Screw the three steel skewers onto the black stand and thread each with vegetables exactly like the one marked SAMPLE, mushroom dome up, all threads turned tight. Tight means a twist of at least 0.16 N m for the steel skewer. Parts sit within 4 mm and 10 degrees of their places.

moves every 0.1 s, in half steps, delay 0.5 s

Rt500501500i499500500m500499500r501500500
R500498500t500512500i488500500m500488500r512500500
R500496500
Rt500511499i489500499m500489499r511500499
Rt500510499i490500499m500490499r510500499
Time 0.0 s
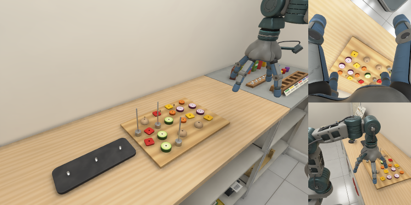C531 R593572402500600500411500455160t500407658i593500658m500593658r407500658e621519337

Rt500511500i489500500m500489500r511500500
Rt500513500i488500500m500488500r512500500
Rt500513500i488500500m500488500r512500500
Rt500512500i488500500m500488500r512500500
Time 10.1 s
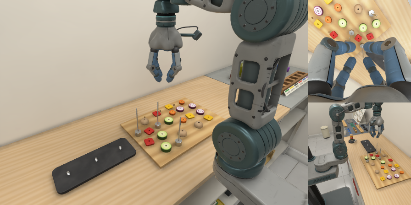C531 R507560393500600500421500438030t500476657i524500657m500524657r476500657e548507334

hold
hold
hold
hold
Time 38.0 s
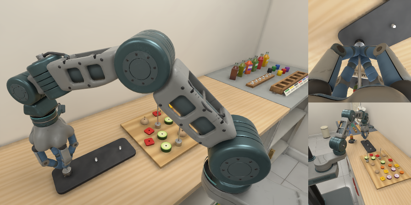C531 R427611344500600500572500430000t500490658i510500658m500509659r491500658e495526329

R503498499500612500500
R503498499501612498500
R503498499499612497500
R503498499498612499500
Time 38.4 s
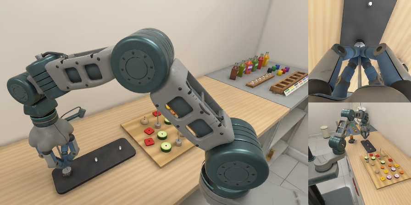C531 R427611344500600500497500400000t500491658i509500657m500508658r492500657e494525327

R503498497500612500500
R501498496500612500500
R501498496500610500500
R501498496500610500500e494500481
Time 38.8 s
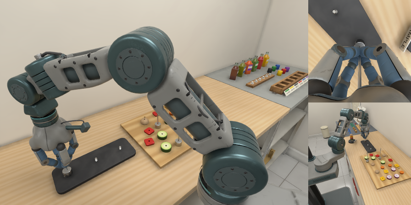C531 R427611344500600500424500435000t500491658i509500657m500508658r492500657e494525325

R501498496500612500500
R501498496500612500500
R501498498500612500500
R501498498500612500500m501463472r531500477
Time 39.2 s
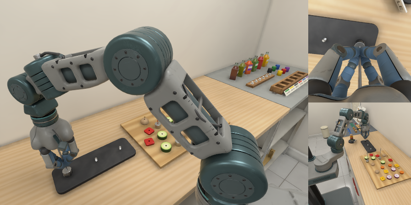C531 R427611344500600500401500513000t500491658i509500657m500508658r492500657e493524323

R501498498500612500500m501464472
R501498498500610500500t501525483m501463472
R499498497500612500500m501463472
R499498497500612500500m501463472
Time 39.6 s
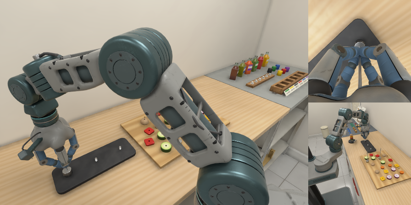C531 R427611344500600500442500582000t500491658i509500657m500508658r492500657e492524320

R501498498499612502500i468501476m502463472r531501477
R501498498500612500500t501526482i468501476m502463471r530501477
R501498498500608500500t501526482i468501476m502463471r530501477
R501498498500592500500t501526482i468501476m502463471r530501477
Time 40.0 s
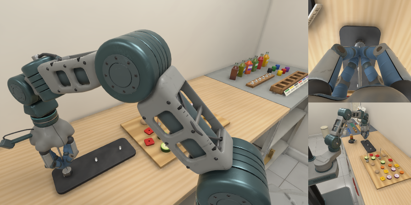C531 R427611344500600500522500598000t500491658i509500657m500508658r492500657e491525318

R500498500502568501500t501520487i475501483m502471480r524501484
R500498500500514500500t500507496i491500495m501490494r508500495
R500498500500458500500t500499500i501500500m500501500r499500500
R500498500500418500500t500497500i503500500m500503500r497500500
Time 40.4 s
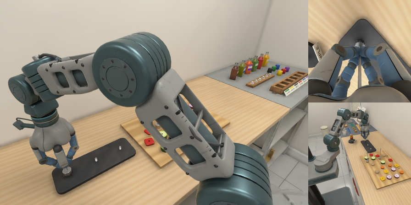C531 R427611344500600500587500549000t500491658i510500657m500508658r492500657e490526316

R501500498500398500500t500495500i505500500m500505500r496500500
R500500500500390500500t500490499i511500499m500512498r489500499
R500500500500388500500t500492500r491500500
R502500501500388500500i504500500m500506499r494500500
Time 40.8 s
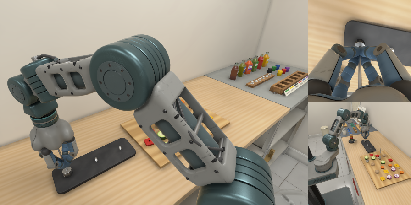C531 R427611344500600500600500506000t500491658i510500657m500509659r492500657e490526315

R502500501500388500500t500499500m500501500e502498505
R499500502500388500500
R498500499498388499500m500499500
R500500500498388499500
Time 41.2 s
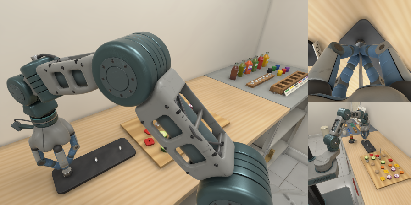C531 R427611343500600500572500569011t500485658i516500657m500514659r487500658e491525316

R502500501500388500500
R500498500500388500500
R500498500500390500500
R499500502500390500500
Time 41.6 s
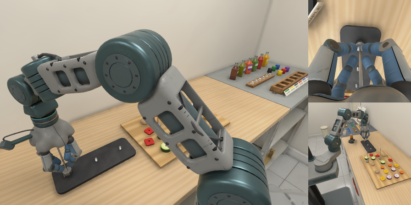C531 R427611343500600501497499600021t500480658i520500657m500520658r481500657e491525318

R500500500500388500500
R500500500500388500500
R502500501500388500500
R502500501500388500500
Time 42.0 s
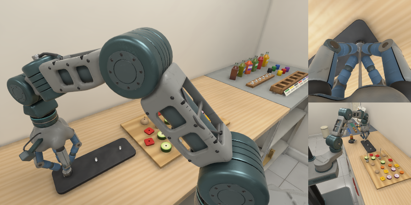C531 R427611343500600500424500565021t500480657i520500657m500520658r481500657e492524320

R500500500500390500500
R500500500500390500500
R500500500500388500500
R500500500500388500500
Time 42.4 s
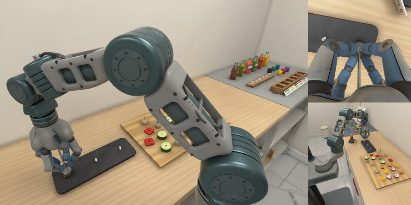C531 R427611343500600500401500488021t500480657i520500657m500520658r481500657e493524323

R500500500500388500500
R500500500500388500500
R500498500500388500500
R500500500500390500500
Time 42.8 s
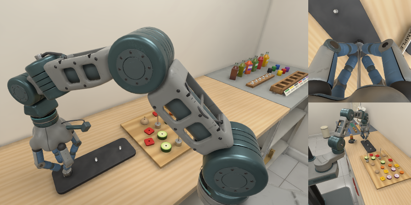C531 R427611344500600500442500418021t500480657i520500657m500520658r481500657e494525326

R500500500500392500500t500505500i496500500m500495500r505500500
R502500501500406500500
R502500501500428500500t500505500i495500500m500495500r505500500
R500500500499460502500t500505500i495500500m500495500r505500500
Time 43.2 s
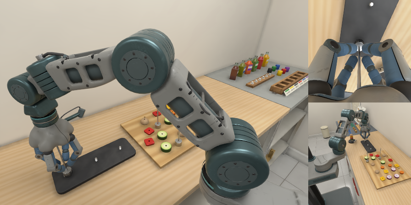C531 R427611344500600500522500402021t500480657i520500657m500520658r481500657e495526328

Rt500505500i495500500m500495500r505500500
Rt500505500i495500500m500495500r505500500
R500498500500500500500t500506500i495500500m500494500r506500500
Rt500501499i495500499m500494499r507500499
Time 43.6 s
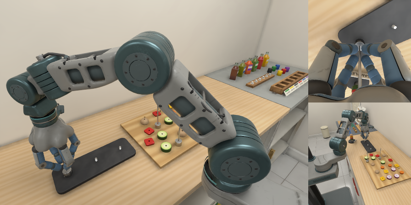C531 R427611344500600500584500446014t500484658i517500657m500517658r484500658e495527329

Rt500506497i493500497m500492496r508500496
R501500498500506500500t500514491i481500488m500481487r520500487
R500500500500528500500t500519489i474500483m500475483r525500483
R500500500500556500500i475500483m500477484r523500484
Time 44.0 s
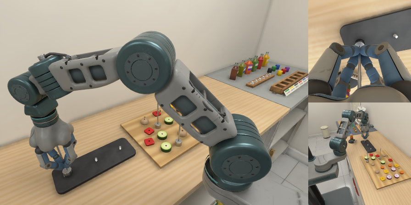C531 R427611344500600500592500462005t500488658i513500658m500512658r488500658e496527330

R502498501500584500500t500518489i474500482m500476483r524500483
R502498501500602500500t500520487i471500479m500473480r527500480
R502498501500610500500t500522485i468500476m500470477r530500477
R503498499501612498500t500523485i467500475m500469477r531500476
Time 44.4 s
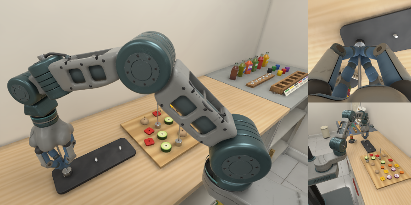C531 R427611343500600500592500461000t500490658i511500658m500509658r491500658e496527330

R503498499501612498500e493492485
R503498499500612500500
R503498499500612500500
R503498499500610500500
